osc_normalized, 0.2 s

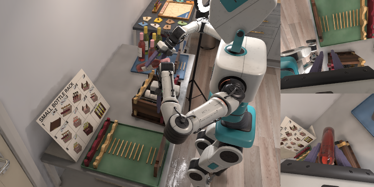R 512 -82 224, 53 31 -79, -44 -70 -56, 57. L 333 235 200, 0 0 -100, 100 5 0, 33. Base. Camera 132 1050 1060, 28 -69 -67, -93 -36 -1

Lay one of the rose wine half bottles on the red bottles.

[-0.072, 0.255, 0.006, -0.214, -0.224, 0.100, 0.26, -0.075, 0.274, -0.070, -0.010, -0.002, 0.011, 0.49, 0.000, 0.000, 0.000]
